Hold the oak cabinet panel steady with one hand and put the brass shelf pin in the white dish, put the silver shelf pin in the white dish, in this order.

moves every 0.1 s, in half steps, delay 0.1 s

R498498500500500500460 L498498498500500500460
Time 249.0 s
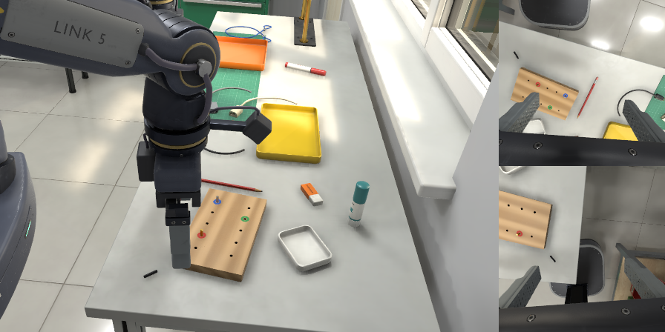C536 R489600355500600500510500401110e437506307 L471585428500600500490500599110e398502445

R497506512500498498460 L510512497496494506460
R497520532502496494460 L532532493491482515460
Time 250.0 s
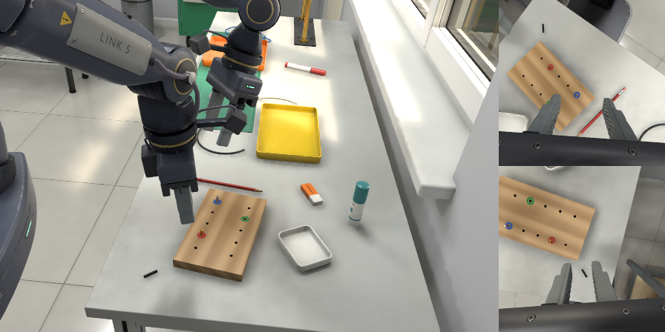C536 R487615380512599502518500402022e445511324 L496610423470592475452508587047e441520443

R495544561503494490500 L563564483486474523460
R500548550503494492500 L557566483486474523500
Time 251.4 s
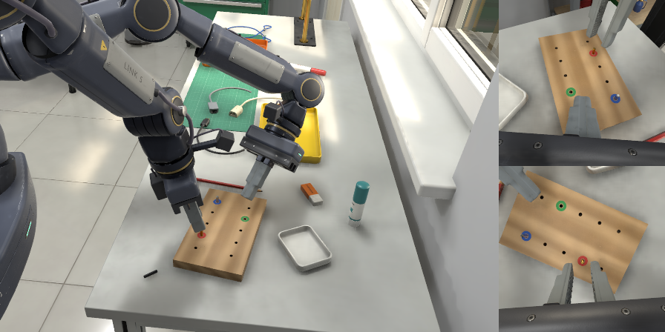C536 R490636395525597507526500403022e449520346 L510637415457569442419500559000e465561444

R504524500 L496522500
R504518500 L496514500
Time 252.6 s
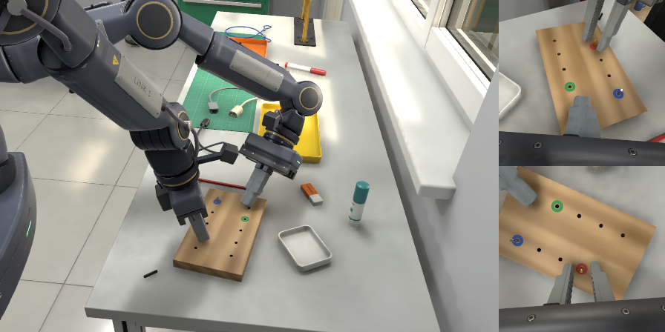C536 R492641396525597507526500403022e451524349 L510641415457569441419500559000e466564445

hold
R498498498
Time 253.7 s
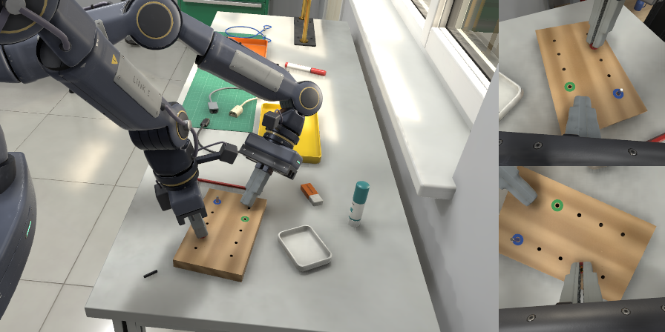C536 R491641396525597507526500403004e451523349 L510641415457569441419500559000e466564445

R498488498
R498482498
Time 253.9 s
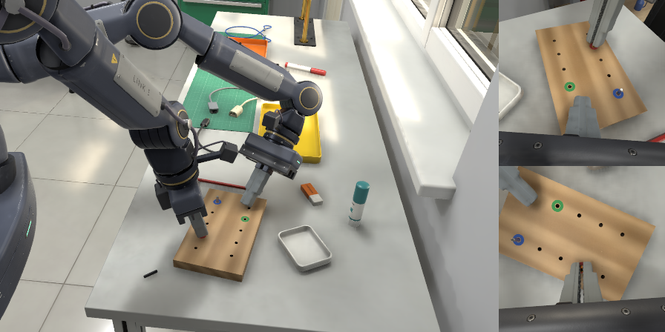C536 R491640396525597507526500403004e451523349 L510641415457569441419500559000e466564445

R498478498
R498468498
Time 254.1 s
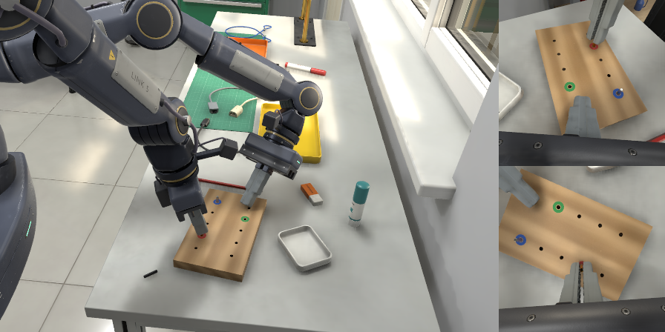C536 R491638395525597507526500403004e451522348 L510641415457569441419500559000e466564445

R498464498
R498476498
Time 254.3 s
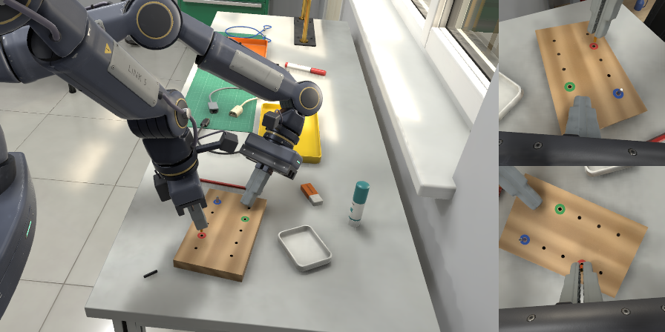C536 R491635395525597507526500403004e450521346 L510641415457569441419500559000e466564445

R500490500
R500498500
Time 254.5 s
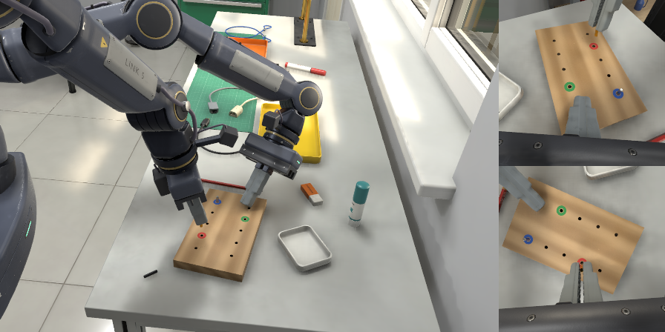C536 R491633395525597507526500403004e449519345 L510641415457569441419500559000e466564445

hold
hold
R504498498
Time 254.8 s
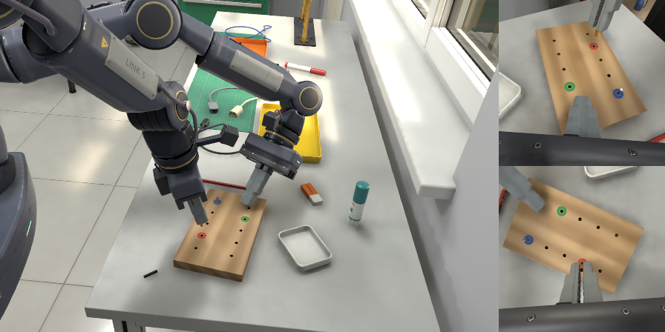C536 R491633395525597507526500403004e449519345 L510641415457569441419500559000e466564445

R532492495502494496500
R566486493503488492500e530514472
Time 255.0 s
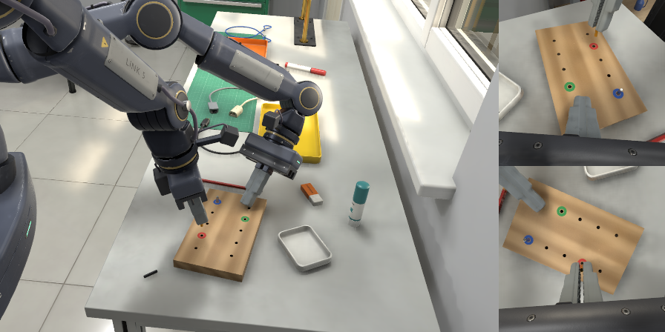C536 R492633395525597507526500403004e449519345 L510641415457569441419500559000e466564445

R594484490505486488500
R607488487505486488500
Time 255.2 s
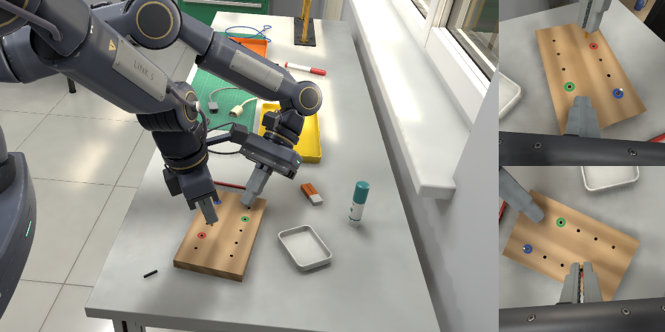C536 R498632395527596509530500405004e452521342 L510641415457569441419500559000e466564445

R611494489505486488500
R611502489505486488500
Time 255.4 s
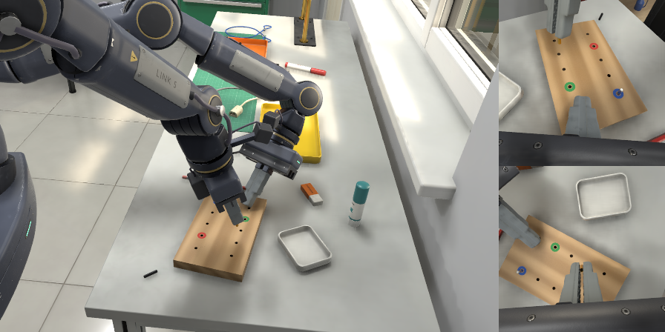C536 R510630394531594512535500406004e457524339 L510641415457569441419500559000e466564445

R609506489505486488500
R603514488505486488500
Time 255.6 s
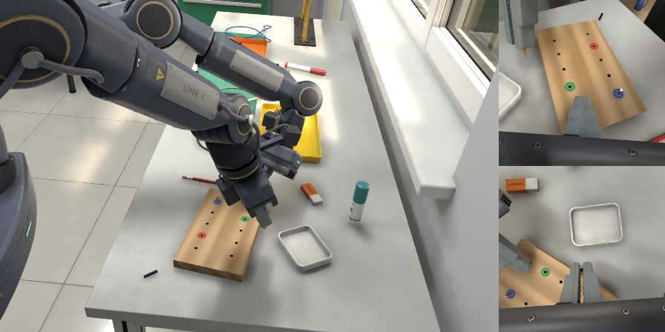C536 R522630393534593515540500408004e462528336 L510641415457569441419500559000e466564445

R578530492505486490500
R546546496505488492500
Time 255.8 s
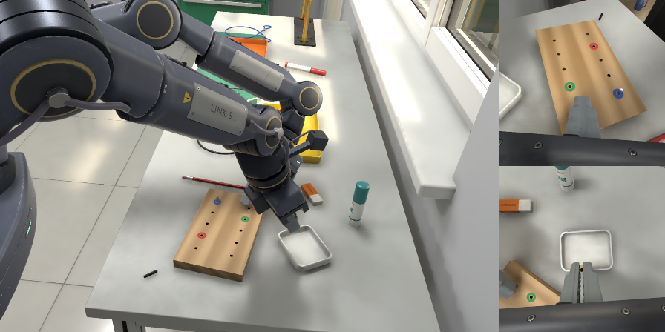C536 R533632391537591518545500410004e467534334 L510641415457569441419500559000e466564445

R520546500504494494500
R504534500
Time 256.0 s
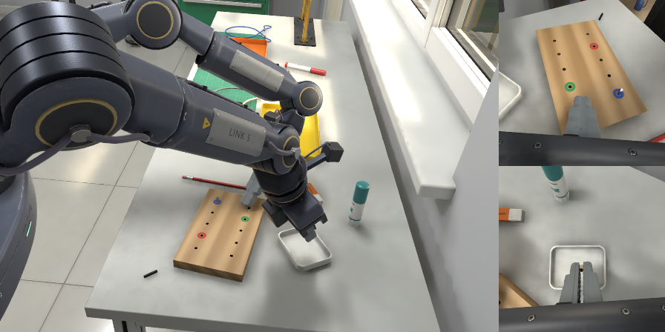C536 R539637391538590522549500413004e470539332 L510641415457569441419500559000e466564445

R498518500
hold
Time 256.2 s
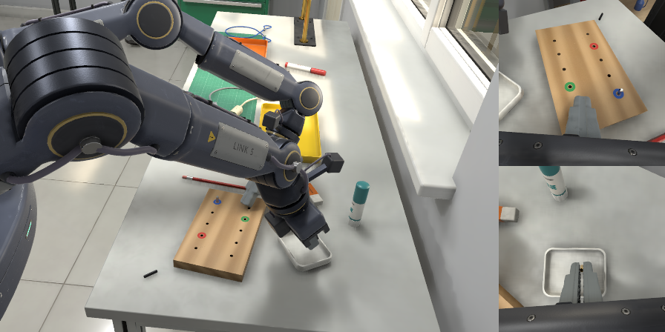C536 R540641391539589522549500413004e471542333 L510641415457569441419500559000e466564445

hold
hold
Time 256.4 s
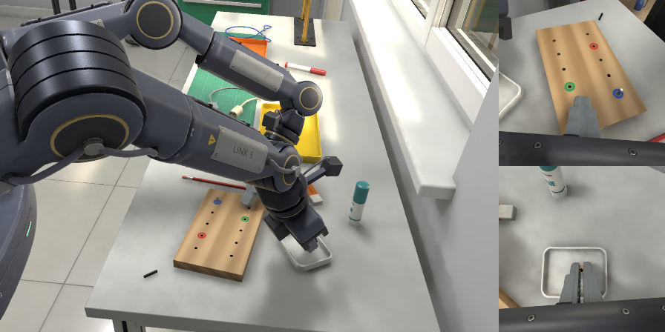C536 R540642391540589522549500413004e472542334 L510641415457569441419500559000e466564445

R498498500500500500518
hold
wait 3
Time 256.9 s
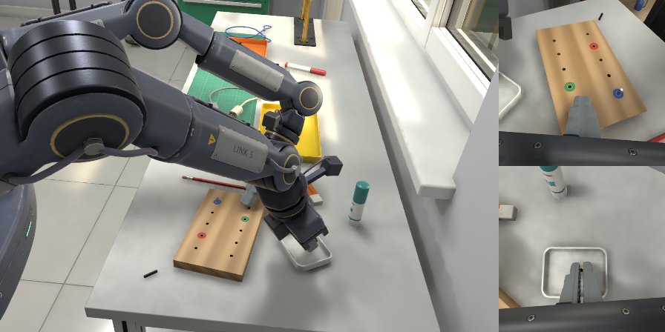C536 R540642391539589522549500413006e472542334 L510641415457569441419500559000e466564445

hold
hold
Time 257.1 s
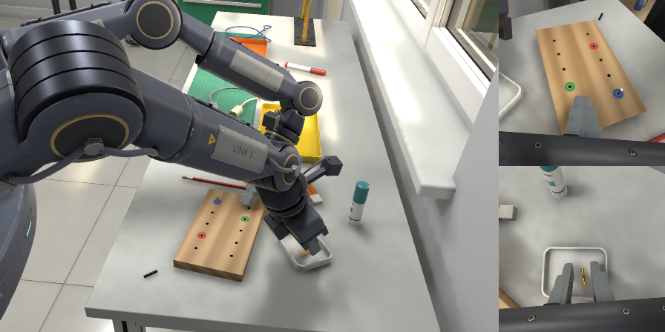C536 R540642391539589522549500413022e472542334 L510641415457569441419500559000e466564445

hold
R496472500
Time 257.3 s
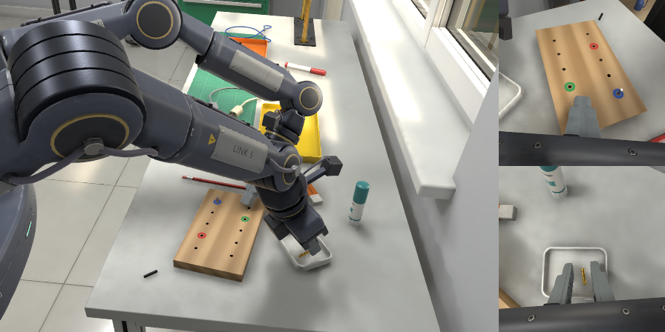C536 R540642391539589522549500413022e472542334 L510641415457569441419500559000e466564445

R488446505500498500500
R460442523498490502500
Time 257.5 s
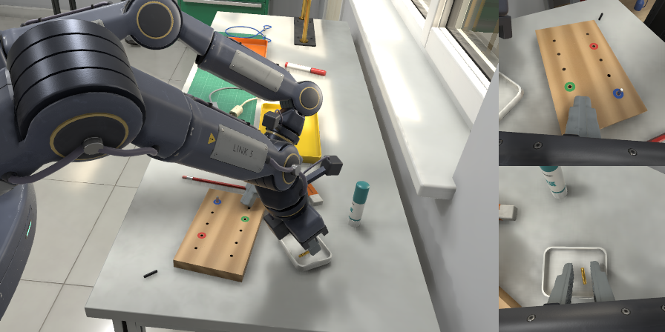C536 R539640391539589522549500413022e471541333 L510641415457569441419500559000e466564445

R431458544495484506500e482472503
R414478557493480509500
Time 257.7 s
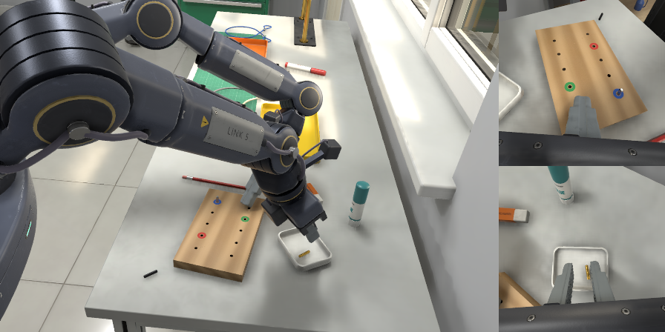C536 R536633393538589523552500414022e469537333 L510641415457569441419500559000e466564445

R407490560493478509500
R405498560493478509500
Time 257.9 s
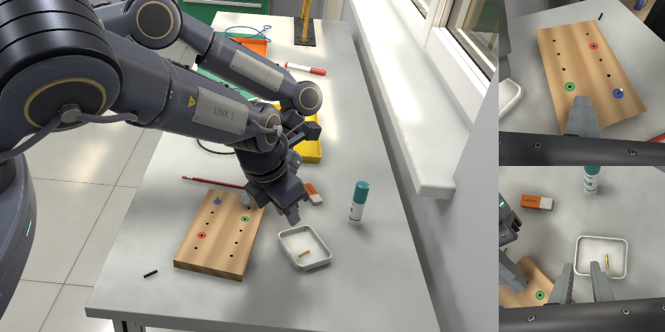C536 R527631399534591523558499418022e467534334 L510641415457569441419500559000e466564445

R405500560493480509500
R407506560493480509500
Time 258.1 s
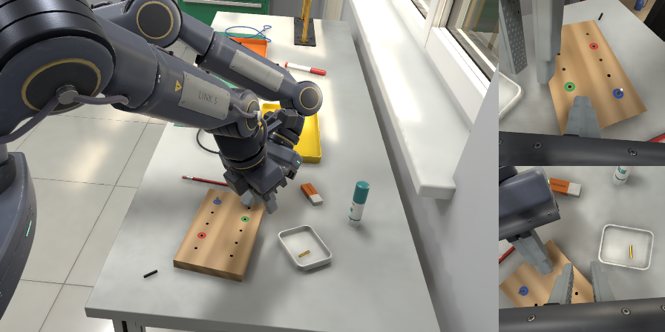C536 R517631406529593523564499423022e465532337 L510641415457569441419500559000e466564445

R410512557493478509500
R429528542493478509500
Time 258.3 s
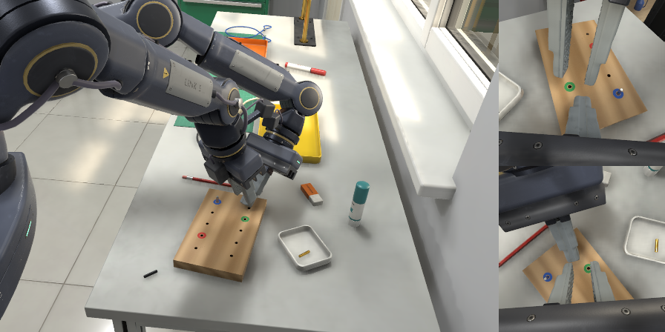C536 R508631412525594523569499428022e463532341 L510641415457569441419500559000e466564445

R456542524493480509500
R477544512495486506500
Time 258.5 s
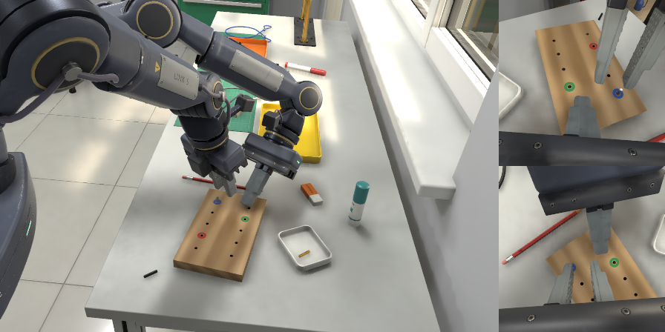C536 R500634417520595522575499434022e462533345 L510641415457569441419500559000e466564445

R490536503498492504500
R498518498
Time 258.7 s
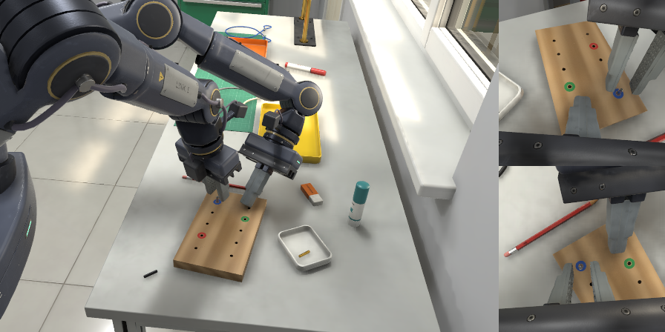C536 R497639419516597520579500438022e464537348 L510641415457569441419500559000e466564445

hold
hold
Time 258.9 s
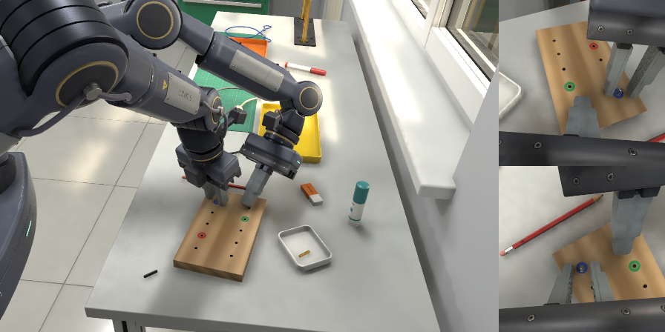C536 R497641419515597521580500439022e464538348 L510641415457569441419500559000e466564445

R500498498500500500478
hold
hold
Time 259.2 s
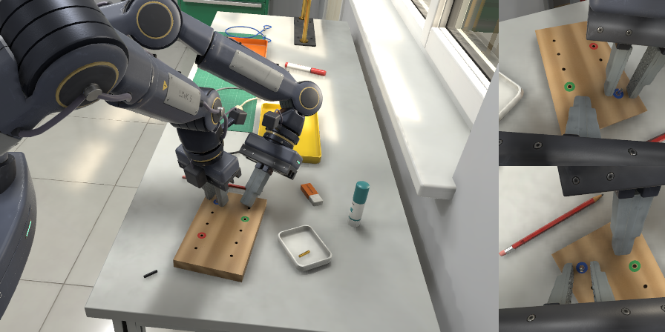C536 R497641419515597521580500440022e464538348 L510641415457569441419500559000e466564445

hold
hold
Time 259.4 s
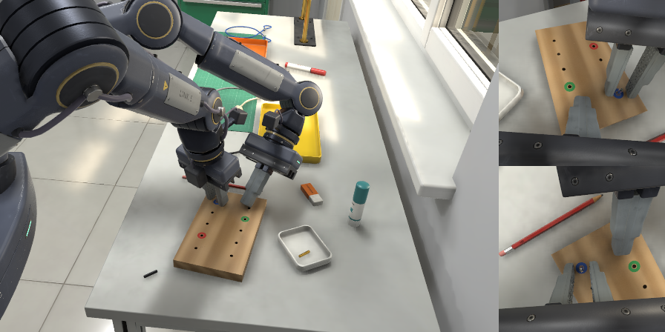C536 R497641419515597521580500440012e465538348 L510641415457569441419500559000e466564445

hold
hold
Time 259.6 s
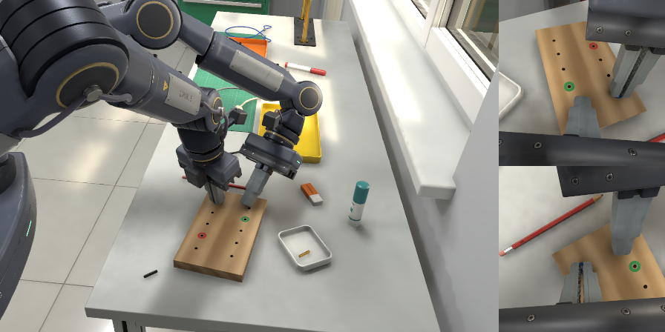C536 R497641419515597521580500440004e465538348 L510641415457569441419500559000e466564445

R498494498
R498488498
R498482498
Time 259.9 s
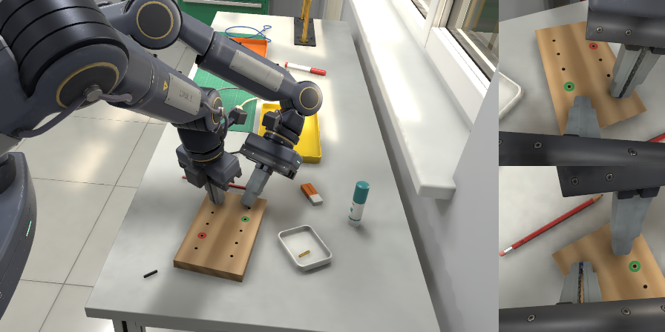C536 R497641419515597521580500440004e464538348 L510641415457569441419500559000e466564445

R498478498
R498470500
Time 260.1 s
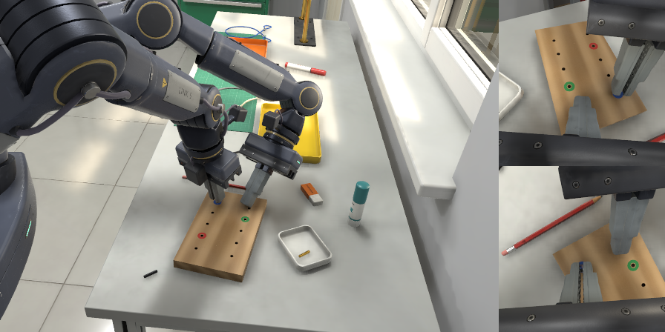C536 R497639419515597521580500440004e464537347 L510641415457569441419500559000e466564445

R500464500
R500474500
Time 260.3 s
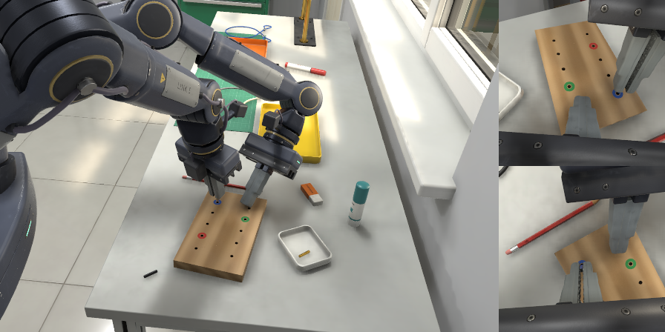C536 R497637419515597521580500440004e463536346 L510641415457569441419500559000e466564445

R498490498
hold
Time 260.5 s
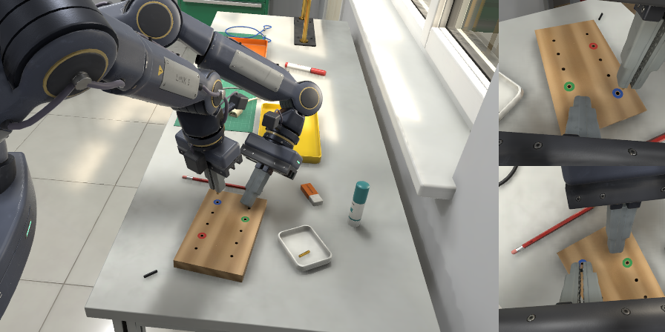C536 R497633419515597521580500440004e463534346 L510641415457569441419500559000e466564445

hold
R529490482502494496500
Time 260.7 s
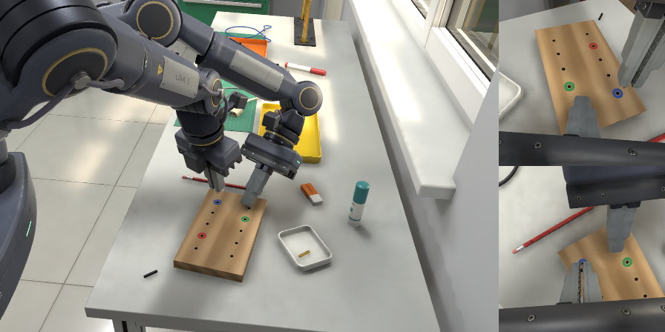C536 R497633419515597521580500440004e463534345 L510641415457569441419500559000e466564445

R559484465503488490500
R582484449505486488500e530514443
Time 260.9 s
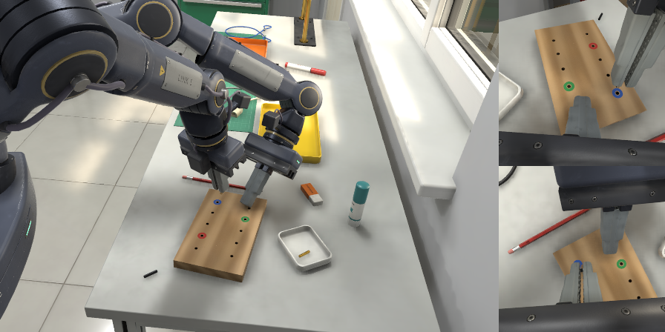C536 R501632417517596522581499442004e463534344 L510641415457569441419500559000e466564445

R588490445505486490500
R594494442505486490500
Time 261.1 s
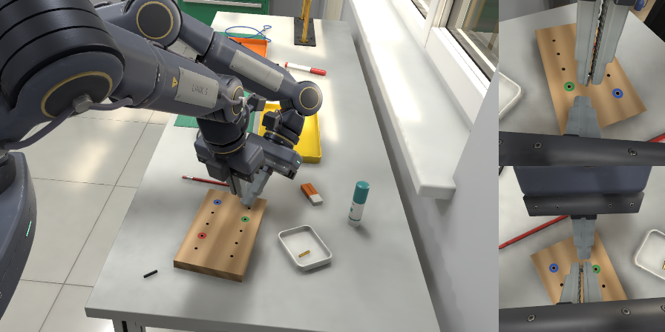C536 R510631411520595524584496446004e466535338 L510641415457569441419500559000e466564445

R594500444505486488500
R592508446505488488500
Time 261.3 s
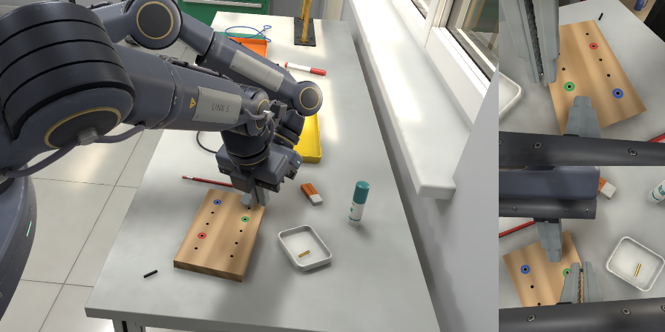C536 R520631405522594527587494451004e470538332 L510641415457569441419500559000e466564445

R584514449505488490500
R561532461503488490500
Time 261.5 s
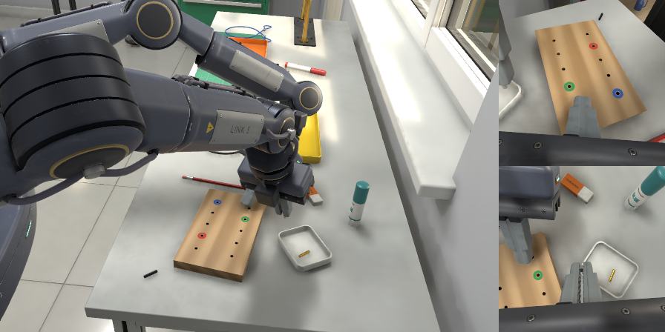C536 R530632400524592530589491455004e472542327 L510641415457569441419500559000e466564445

R540546475503488490500
R517546491
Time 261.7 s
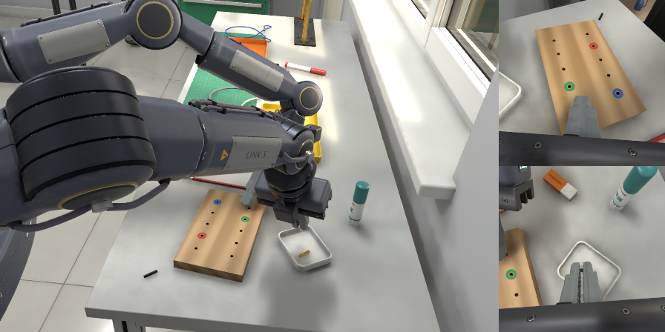C536 R536636396526591532590489459004e475546323 L510641415457569441419500559000e466564445

R504534498502498498500
R498518500
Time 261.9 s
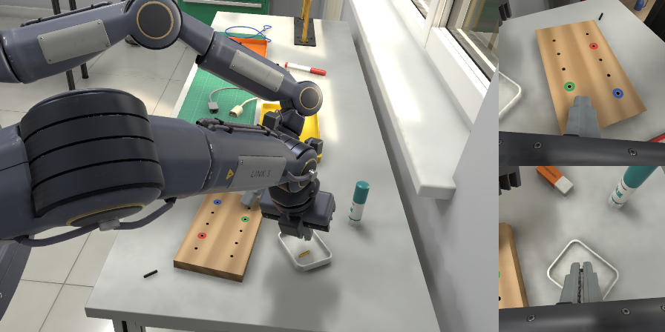C536 R538640395527590533591487460004e477550323 L510641415457569441419500559000e466564445

hold
hold
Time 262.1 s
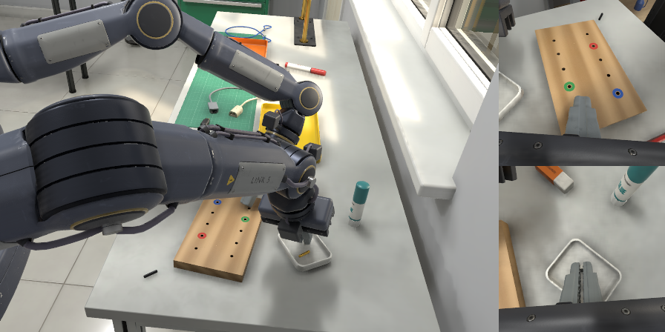C536 R537642395527590534591487460004e477551323 L510641415457569441419500559000e466564445

R498498498500500500518
hold
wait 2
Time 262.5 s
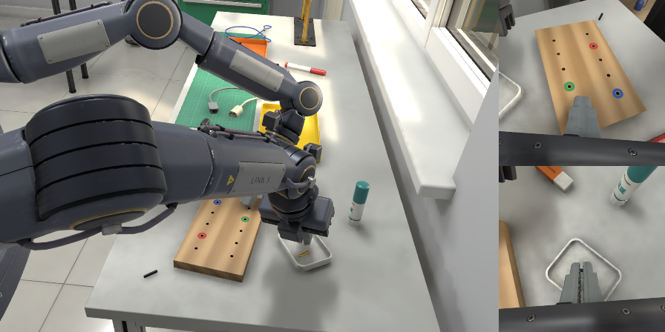C536 R537642395527590533591487460006e477551323 L510641415457569441419500559000e466564445

hold
R498500500
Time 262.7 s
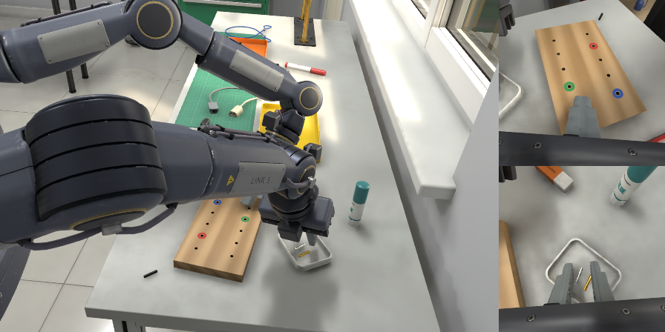C536 R537642395527590534591487460022e477551323 L510641415457569441419500559000e466564445

hold
hold
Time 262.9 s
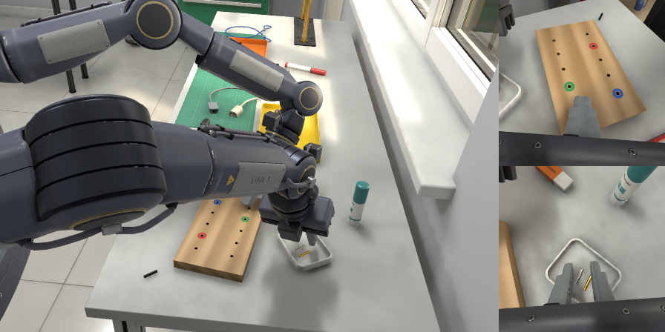C536 R537642395527590534591488460022e477551323 L510641415457569441419500559000e466564445

hold
R496474498 L498482502
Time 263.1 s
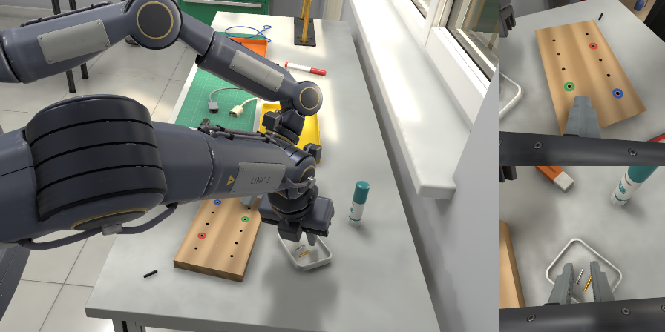C536 R537642395527590534591487460022e477551323 L510641415457569441419500559000e466564445

R494448495500500500518 L500454506502500500540
R485426487 L509426517
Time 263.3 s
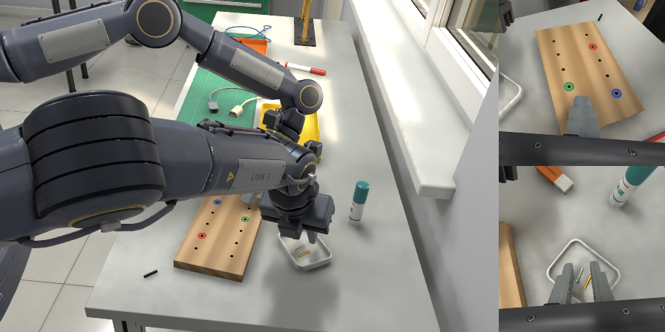C536 R537639395527590534591487460022e477550322 L511639416457569442419500559000e466563445

R478420480 L518416529
R474426478 L523424532
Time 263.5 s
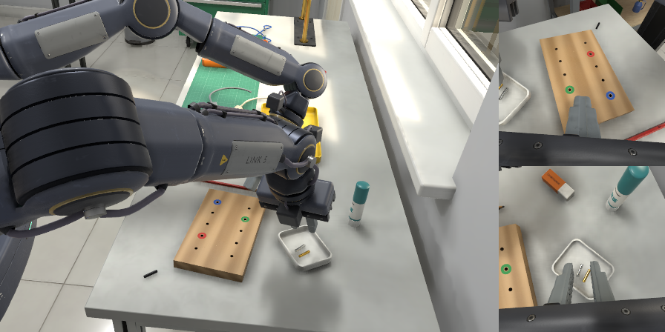C536 R536631394527590534591487460022e475545320 L512630418457569442419500559000e465560445

R474440478 L520438528
R483466485 L511464517
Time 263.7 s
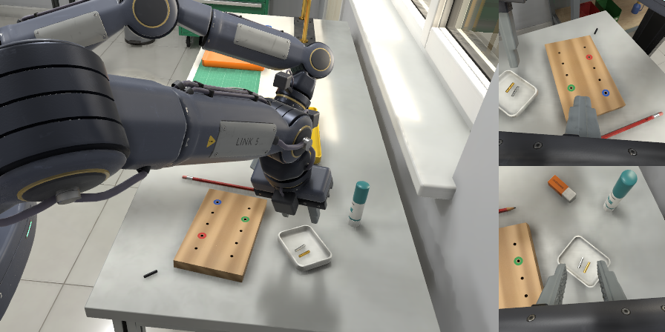C536 R533623391527590534591487460040e472539317 L515623422458570442419500559000e465559445

R493488493
hold
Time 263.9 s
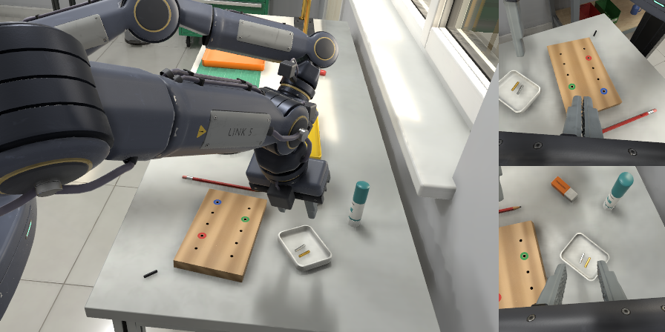C536 R532621390527590534591487460040e470536315 L516620423457569442419500559009e465561445

hold
R498498500
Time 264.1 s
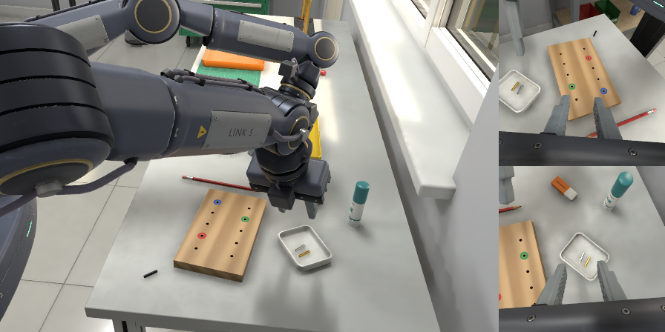C536 R532621390527590533591488460040e470536315 L516620423457569442419500559038e465561445

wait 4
L496498498
hold
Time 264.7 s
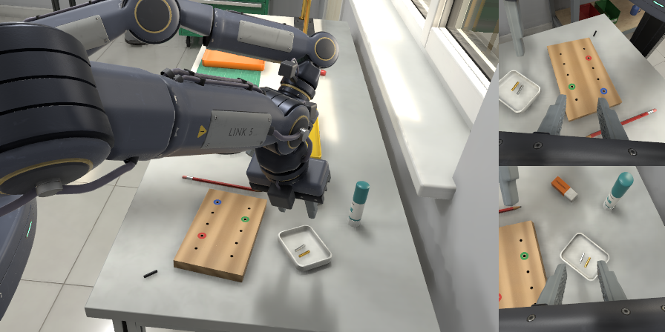C536 R532621390527590533591488460040e470536315 L516620423457569442419500559040e465561445

L496496498
L496498498
